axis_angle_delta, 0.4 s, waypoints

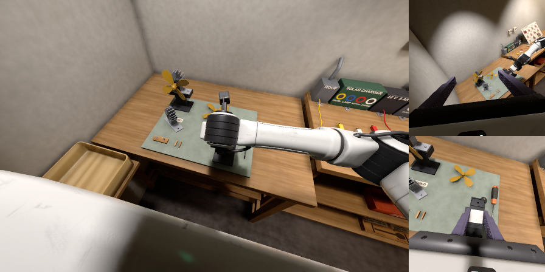R 470 18 127, 58 -6 -81, 1 -100 8, 38. L 207 439 525, 87 -39 -30, -46 -87 -20, 128. Base. Head 15 53. Camera 141 19 551, 58 16 -80, 26 -97 0

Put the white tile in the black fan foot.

right position: 0.1 0.2 -0.2; rotation: 0.05 -1.00 -0.02 4.0; gripper: 2.9
left position: 0.0 0.0 0.0
base: 0.0 0.0 0.0
